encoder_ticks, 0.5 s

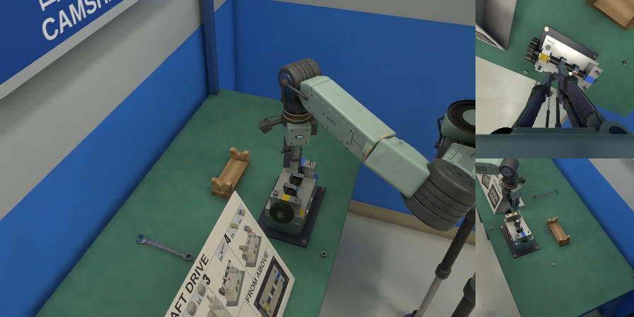R joints -83 113 71 114 62 96 -63, 603 133 214, 0 0 -100, 44 -90 0, 11. Torso joints 618. Base. Camera 418 909 945, 29 -68 -67, -93 -37 -3
1106,3329,2861,3350,2751,3145,1333,11,618,0,0,2048

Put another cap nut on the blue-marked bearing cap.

1266,3325,2883,3357,2765,3123,662,0,618,0,0,2048
